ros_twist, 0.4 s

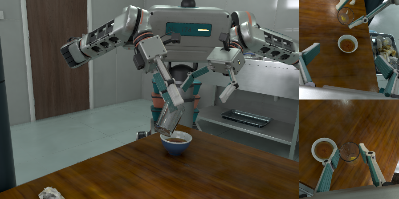R 718 -115 920, 43 43 -79, 85 8 51, 56. L 620 -23 919, 44 -58 -68, -80 -60 0, 144. Camera 1373 -193 1093, -97 2 -25, 1 100 3

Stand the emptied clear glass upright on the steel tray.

right_twist: {linear: {x: -0.037, y: -0.077, z: 0.006}, angular: {x: 0.38, y: 0.14, z: -0.61}}
right_gripper: {position: 0.047}
left_twist: {linear: {x: 0.000, y: 0.000, z: 0.001}, angular: {x: 0.00, y: 0.00, z: 0.00}}
left_gripper: {position: 0.144}
